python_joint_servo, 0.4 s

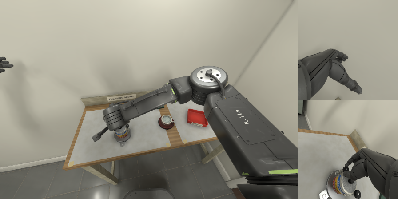R joints 98 0 -105 107 55 -63 81, 396 170 82, 0 0 -100, 77 63 0, 4, tips 8 28 104, 15 53 106, 5 38 53, -8 36 47, -18 35 43. L joints 144 105 -114 108 -103 42 -89, 500 502 366, 79 -58 -22, -58 -81 3, 81, tips 13 10 103, 18 -89 104, 3 -90 105, -11 -90 102, -24 -88 86. Torso joints 683. Base. Camera 135 0 518, 72 -3 -69, -3 -100 0
right.servo_j([1.710, 0.001, -1.824, 1.872, 0.962, -1.094, 1.416])
right.gripper.move(0.004)
right.move_thumb(0.008, 0.028, 0.104)
right.move_index(0.015, 0.053, 0.106)
right.move_middle(0.005, 0.038, 0.053)
right.move_ring(-0.008, 0.036, 0.047)
right.move_little(-0.018, 0.035, 0.043)
left.servo_j([2.505, 1.836, -1.989, 1.881, -1.793, 0.739, -1.546])
left.gripper.move(0.081)
left.move_thumb(0.013, 0.010, 0.103)
left.move_index(0.018, -0.089, 0.104)
left.move_middle(0.003, -0.090, 0.105)
left.move_ring(-0.011, -0.090, 0.102)
left.move_little(-0.024, -0.088, 0.086)
torso.move(0.683)
base.move(0.000, 0.000, 0.000)

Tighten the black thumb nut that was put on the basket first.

right.servo_j([1.710, 0.001, -1.824, 1.871, 0.963, -1.096, 1.416])
right.gripper.move(0.011)
right.move_thumb(0.009, 0.023, 0.104)
right.move_index(0.015, 0.057, 0.106)
right.move_middle(0.005, 0.038, 0.052)
right.move_ring(-0.009, 0.035, 0.047)
right.move_little(-0.017, 0.034, 0.043)
